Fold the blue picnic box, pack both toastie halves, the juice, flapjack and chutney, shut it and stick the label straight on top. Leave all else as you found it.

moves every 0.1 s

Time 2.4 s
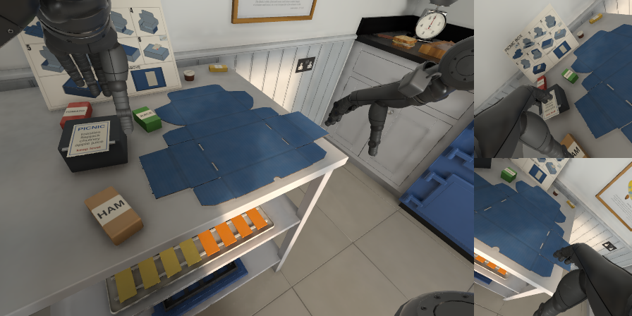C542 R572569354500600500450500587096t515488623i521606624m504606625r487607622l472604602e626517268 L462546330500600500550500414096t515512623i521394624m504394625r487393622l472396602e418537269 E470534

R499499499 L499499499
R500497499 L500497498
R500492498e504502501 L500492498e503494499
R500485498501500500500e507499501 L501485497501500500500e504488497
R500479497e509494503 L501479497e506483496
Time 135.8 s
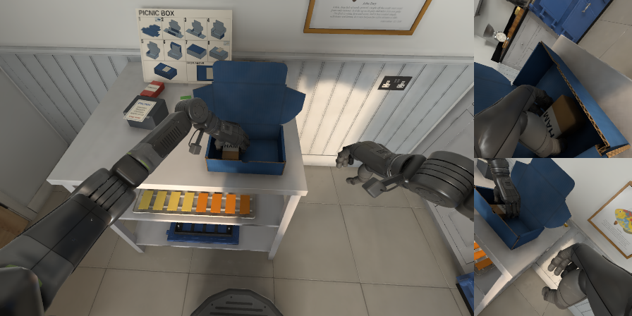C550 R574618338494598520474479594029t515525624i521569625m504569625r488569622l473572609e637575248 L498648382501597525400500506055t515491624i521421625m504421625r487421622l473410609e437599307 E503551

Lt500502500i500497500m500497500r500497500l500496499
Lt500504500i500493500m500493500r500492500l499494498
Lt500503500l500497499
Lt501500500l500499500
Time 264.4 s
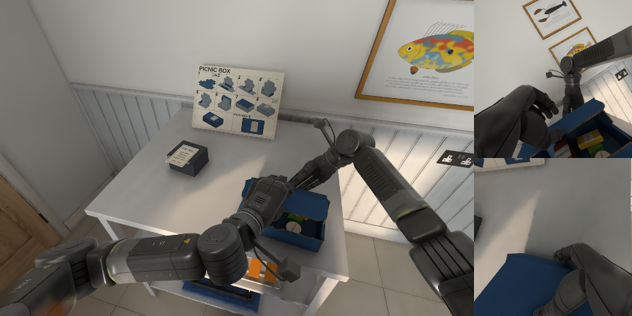C540 R546631374425558469524568569096t515490623i521606624m504607625r487607622l472604602e594595294 L531605338543574553466567434023t515472624i521434625m504434625r487434622l472431609e425609298 E506541

R498501496505500498500t498503501 L498520494501500499500
L499517496501500499500
L499513498502500499500l500499500
R499500498501500500500t498502500 L499510499503500499500
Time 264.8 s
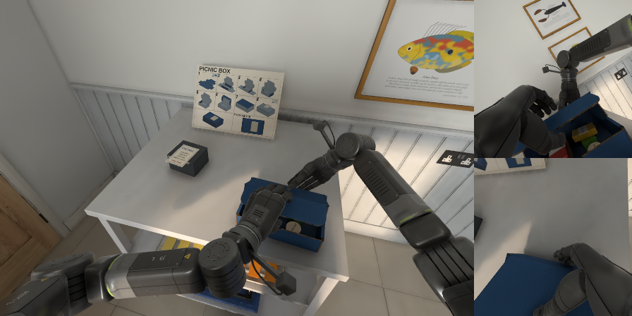C540 R546631374426561472525564572096t516491623i521606624m504607625r487607622l472604602e595596293 L531612336544572554467568435043t515482624i521424625m504424625r487423622l473421609e424613293 E506541

L499509499503500499500e496503494
L499512497503500498500e496504492
L498514496504500497500
Rt497502500 L498517496504500497500
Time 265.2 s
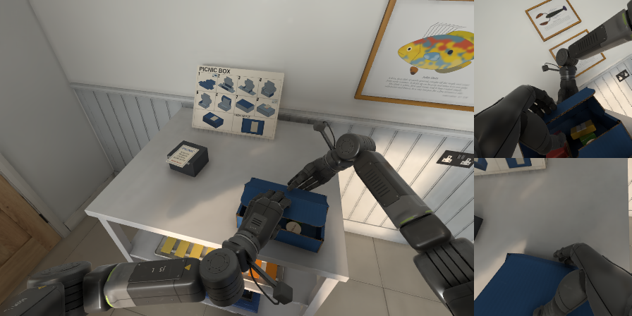C540 R546631374426561472525564572096t516491623i521606624m504607625r487607622l472604602e595596293 L530618336545568557469572438044t515483624i521424625m504424625r487423622l473421609e422615289 E506541

Rt497501500 L498517496504500498500
R499499500 L499514499504500498500
Rt501497500 L500511501504500498500
Rt502496500 L501509502503500498500m499501500
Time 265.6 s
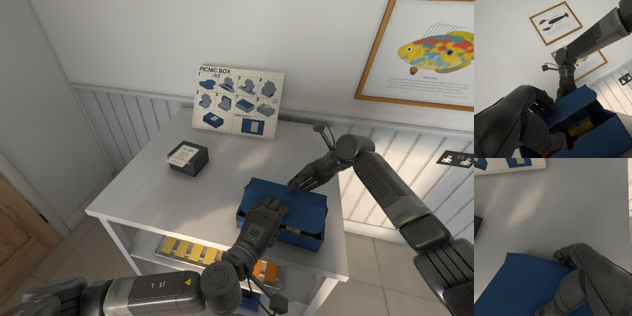C540 R546632374426561472525564573096t513491623i521606624m504607625r487607622l472604602e595596293 L530623336548563561471577443044t515483624i521424625m504423625r487423622l473421609e421618285 E506541

L501509502503500498500
R500498499501500500500 L501510502503500499500
R500499499 L501510503503500499500m500501500
R500500499501500499500 L501510504502500498500
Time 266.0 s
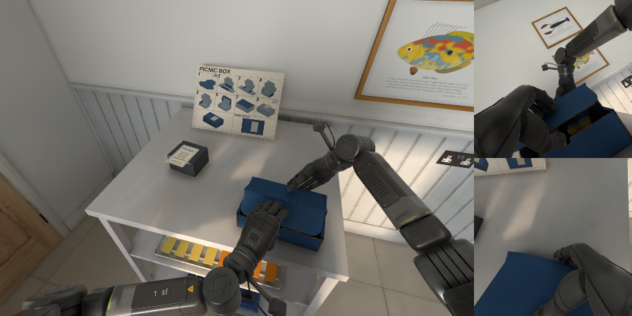C540 R546632374426561473525563573096t515488623i521606624m504607625r487607622l472604602e596597293 L531626336549560564472580446044t515483624i521424625m504423625r487423622l473421609e422620282 E506541

R499500498502500499500 L501509504502500498500
R499500498502500499500 L501509504
R498500497502500500500 L501509504r501500500
R499500497502500500500 L502509504m500499501e503500502
